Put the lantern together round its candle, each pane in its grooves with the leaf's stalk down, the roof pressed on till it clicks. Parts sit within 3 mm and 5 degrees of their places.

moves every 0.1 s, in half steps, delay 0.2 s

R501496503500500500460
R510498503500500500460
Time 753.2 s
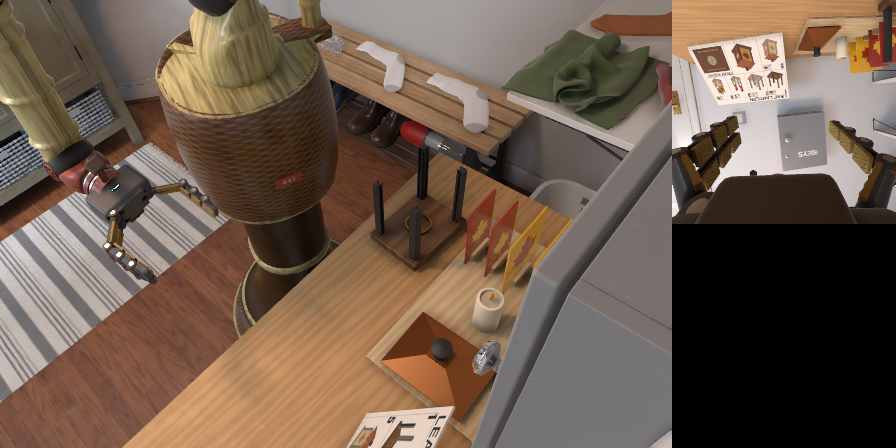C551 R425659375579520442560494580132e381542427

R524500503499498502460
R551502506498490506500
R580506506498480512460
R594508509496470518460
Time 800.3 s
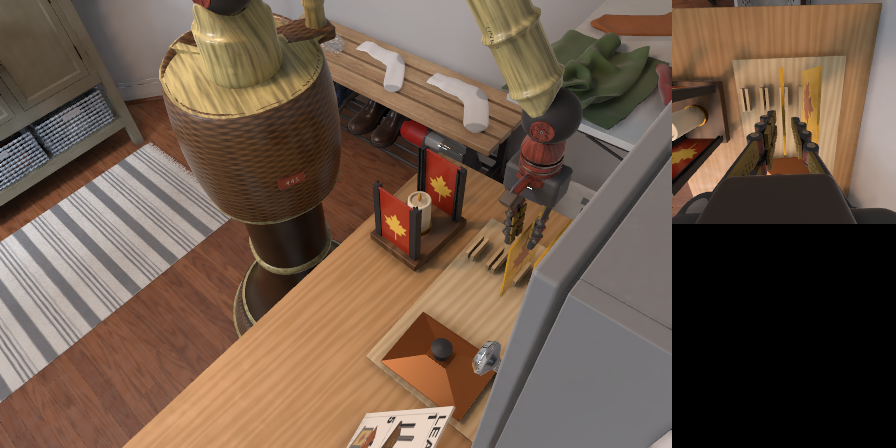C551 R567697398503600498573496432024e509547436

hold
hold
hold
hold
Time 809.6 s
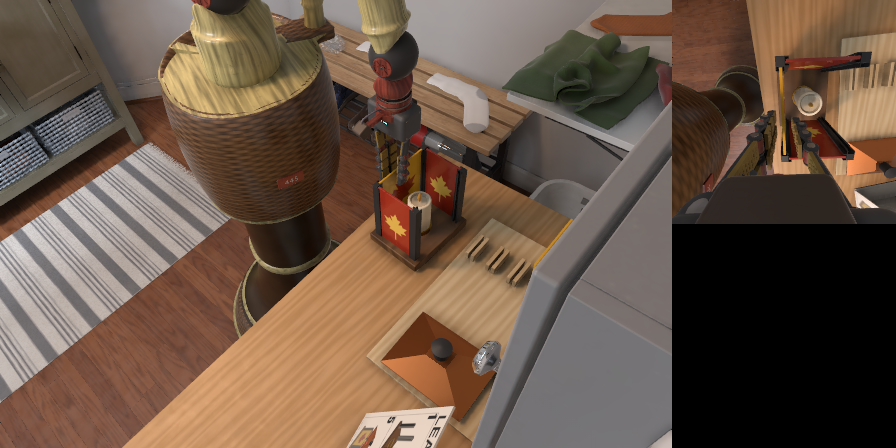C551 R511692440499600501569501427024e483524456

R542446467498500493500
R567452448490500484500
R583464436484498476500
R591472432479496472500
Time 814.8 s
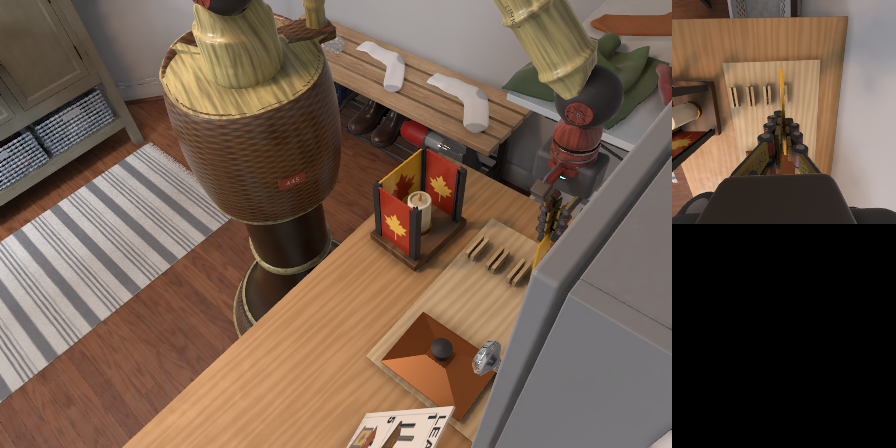C551 R575681390505600496573494432003e506541437

R421432544488504477500
R416440547495504488500
R413446548506504502500
R413448548513504512500
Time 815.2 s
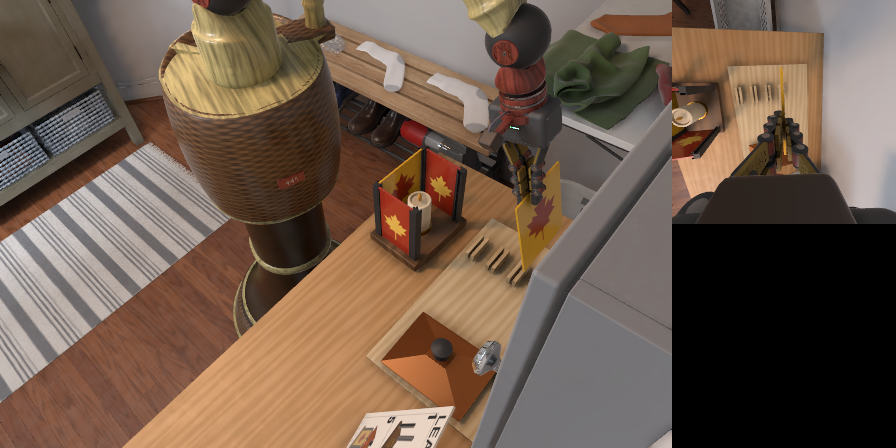C551 R565666396521597486569475432003e486522449

R413448548522502522500
R413448550528502526500
R416448547525502520500
R418454546520500517500
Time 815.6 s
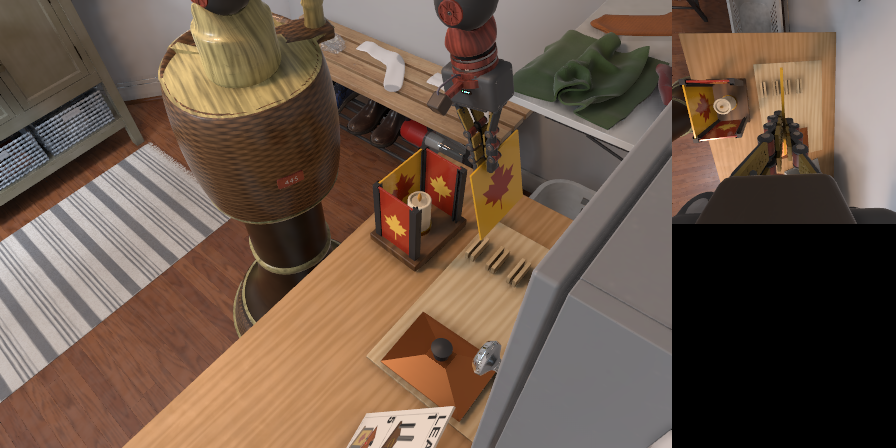C551 R545654408518598492568482429003e472512457

R431472539
R449496530506500506500
R469512518
R487516507
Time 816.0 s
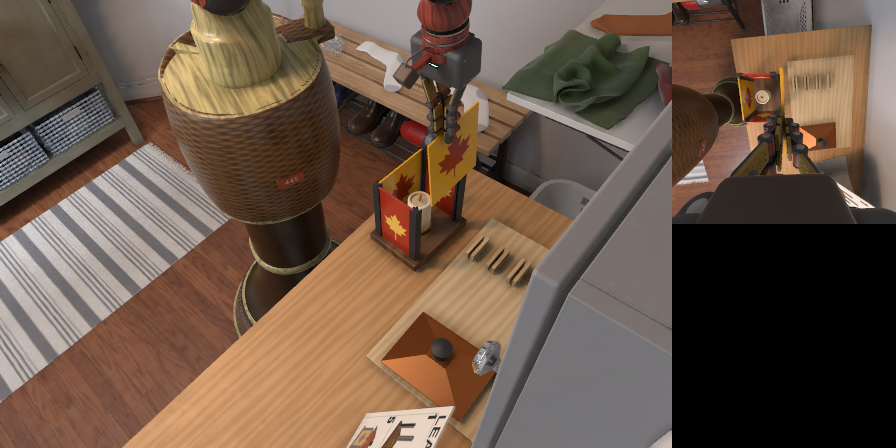C551 R531646416507600504569498428003e463507462

R498510499
hold
R497494501499500497500
hold
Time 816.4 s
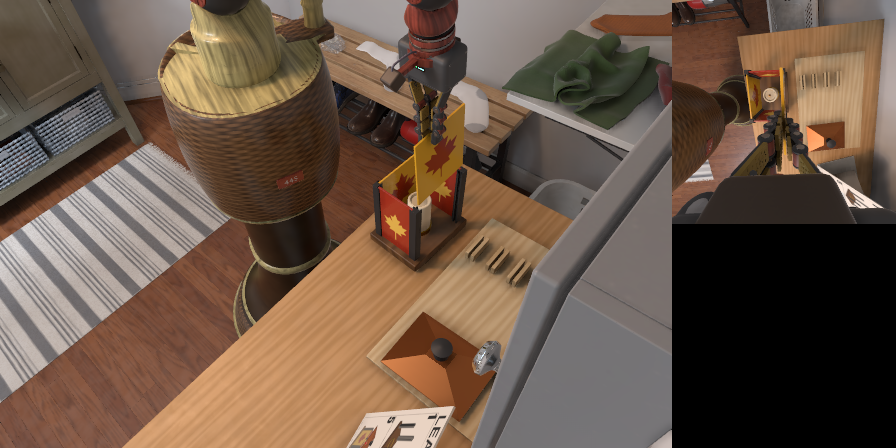C551 R526649419505600506569501427003e463507461

hold
hold
hold
hold
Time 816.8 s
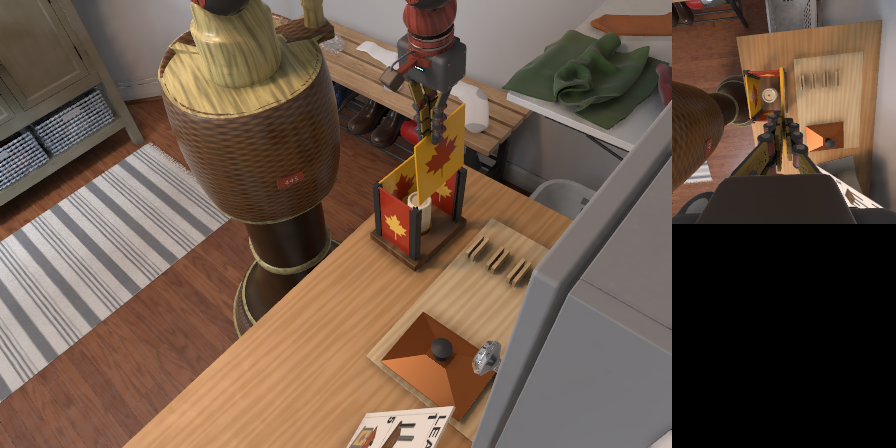C551 R526649419506600505569500427003e463507462

hold
R496498501
R496504501
R497508501502500501500
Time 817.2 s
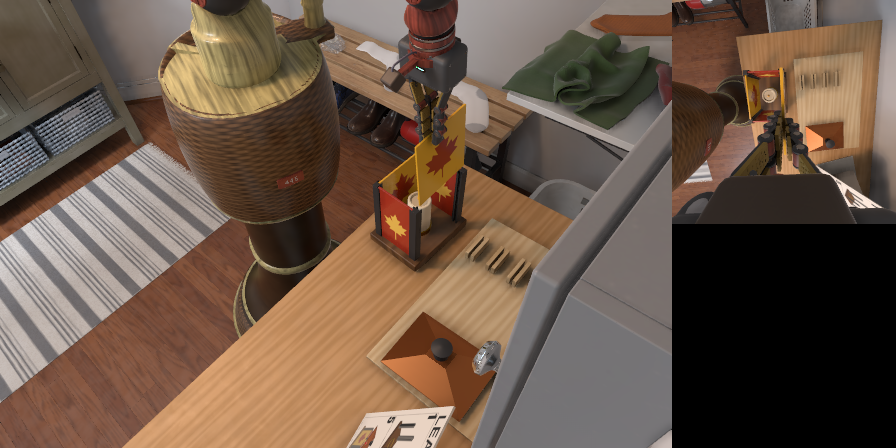C551 R527649419506600506569500427003e463507462

R499510502
R500508500502500501500
R497508501
R496508501
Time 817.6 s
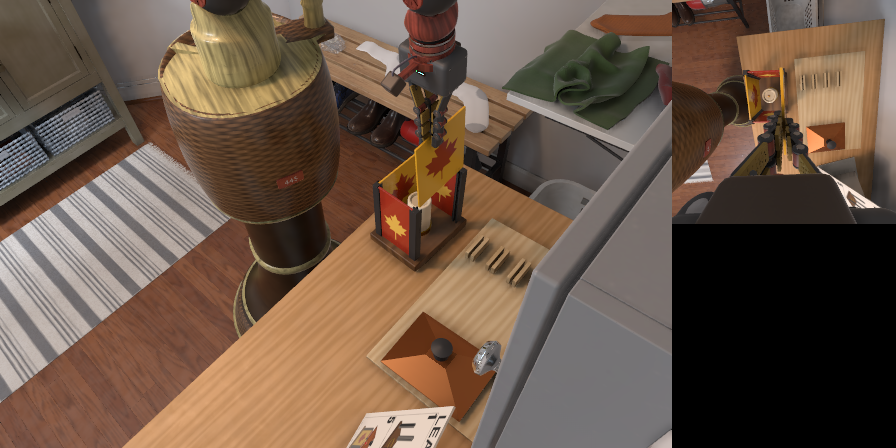C551 R527651419506600506569501427003e464508460

R492508499501500498500
R492506498
R494506498
R496508499
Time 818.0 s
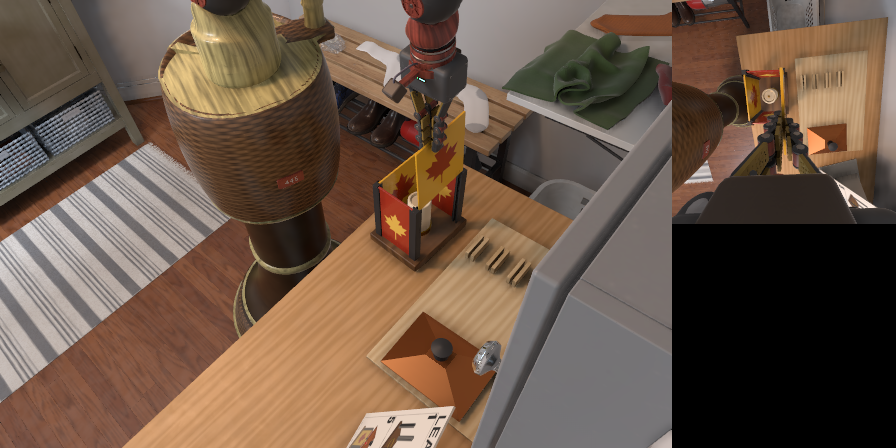C551 R526653419506600507569501427003e466509459

R497508501497500501500
R499506504497500503500
hold
hold
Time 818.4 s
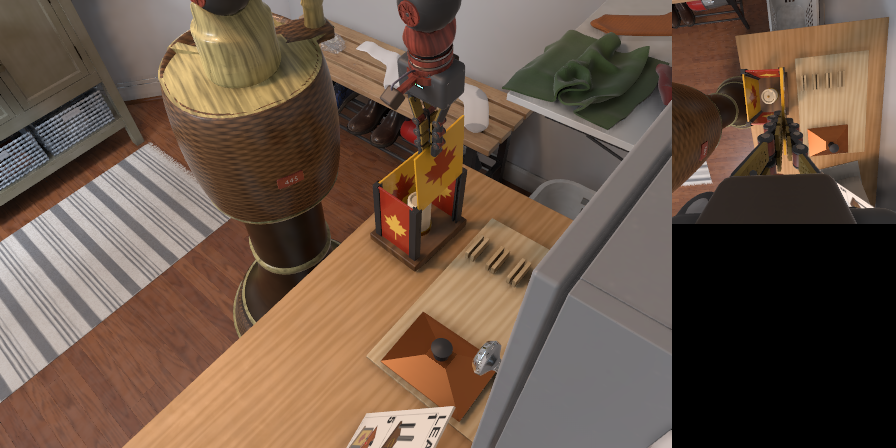C551 R526655418506599508569501427003e466510458

hold
hold
R497498501
R503504505494500505500
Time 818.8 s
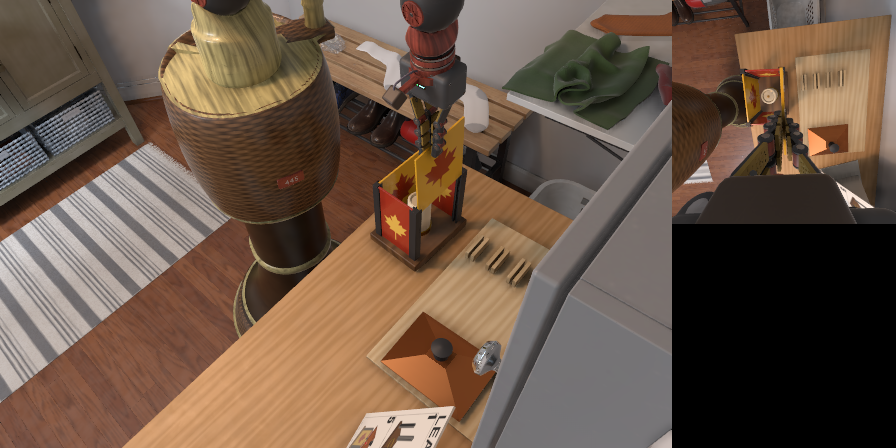C551 R527656419505600507569501427003e467510458

R507514511492500506500
R507524511491500508500
R505534510494500506500
R503548505
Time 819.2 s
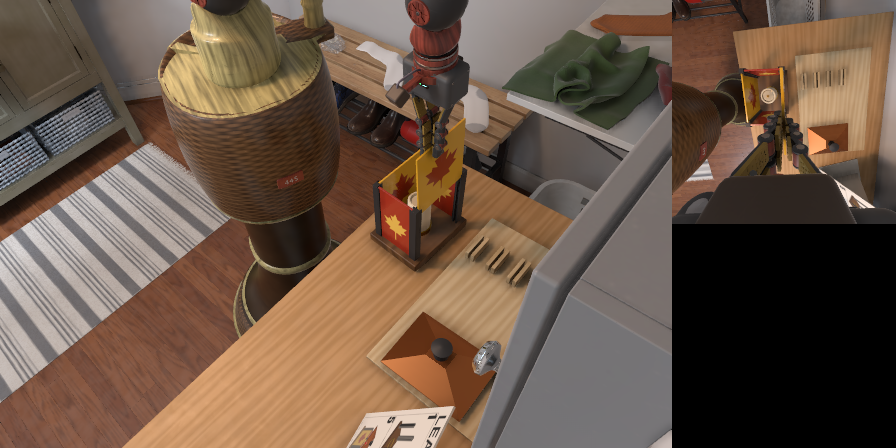C551 R527657419504600505569501427003e469511458

R499564504
R496584501
R496598501
R497596501
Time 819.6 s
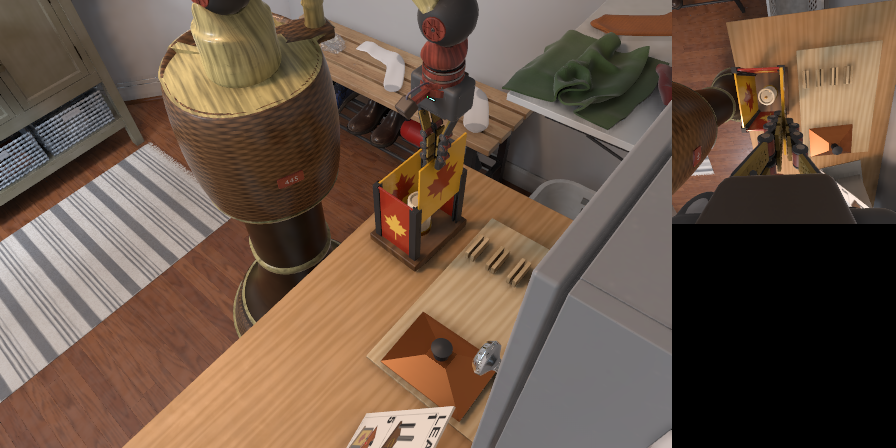C551 R529666421499600501569501427003e476515455

R497580501
R497556501
R496534501
R496518501
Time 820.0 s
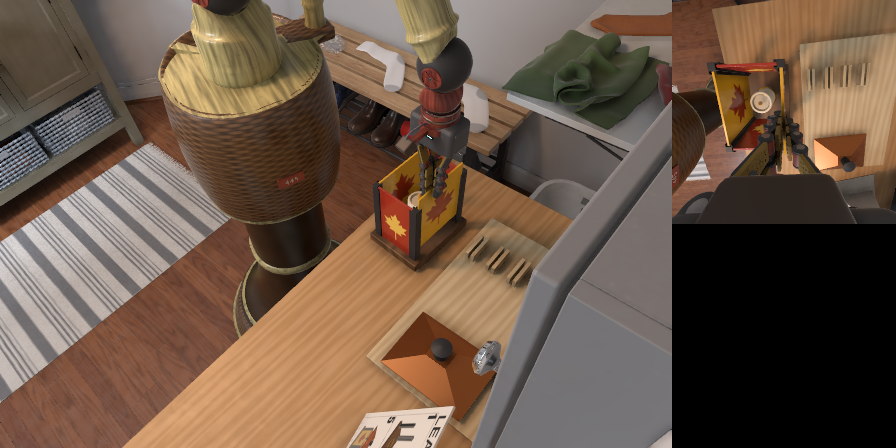C551 R529687421499600502569502427003e487526448

R498508499
hold
hold
R498496499500500500500
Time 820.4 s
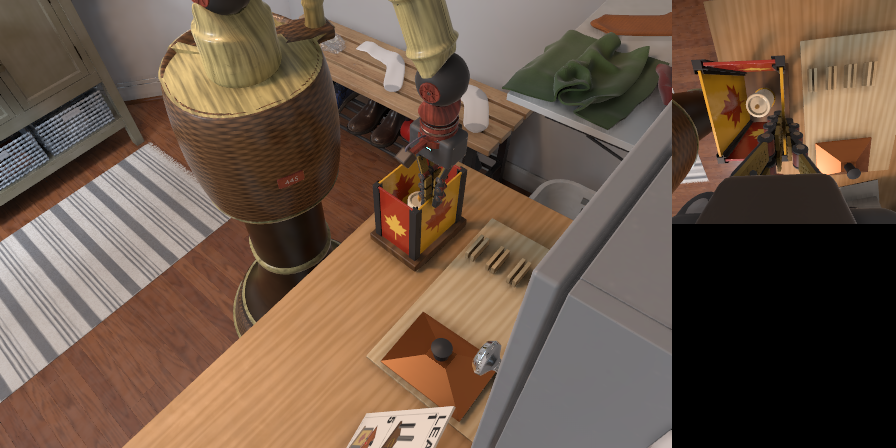C551 R529692421500600501569501427003e490530446

hold
hold
hold
R497496501
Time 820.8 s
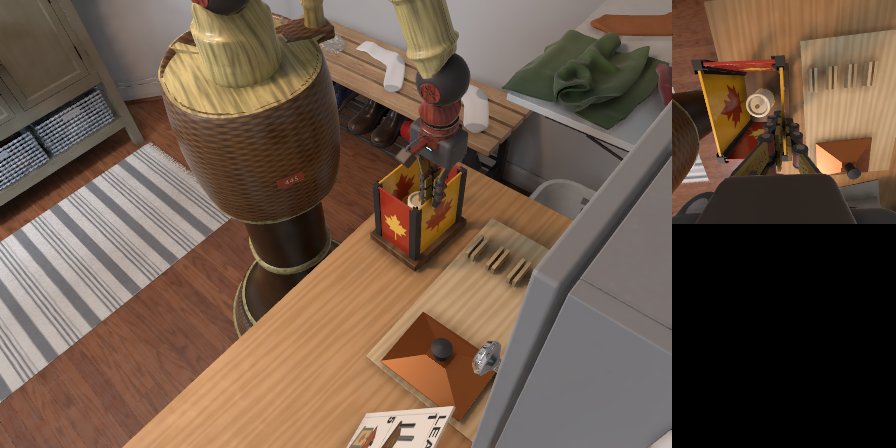C551 R529692421499600501569501427003e490530446

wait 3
R497496501500500500540
R497496501500500500540
R497496501500500500540
R496496501500500500540
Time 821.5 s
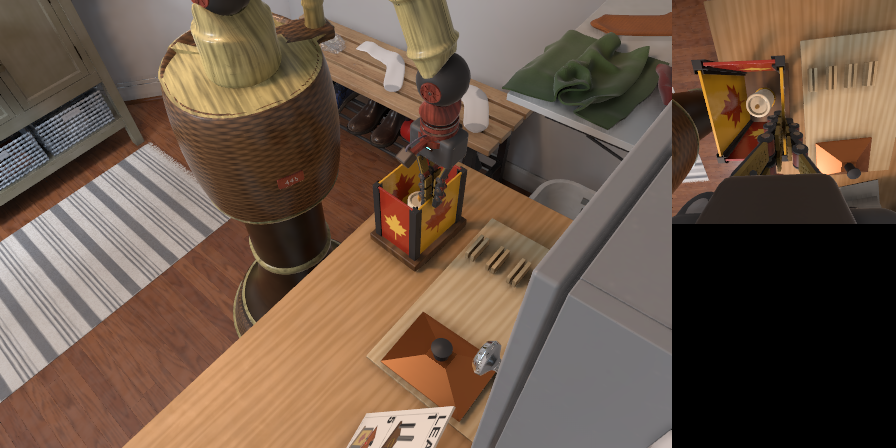C551 R529692421499600501569501427003e490530446

R496496501500500500540
R496498501500500500537
R497498501
hold
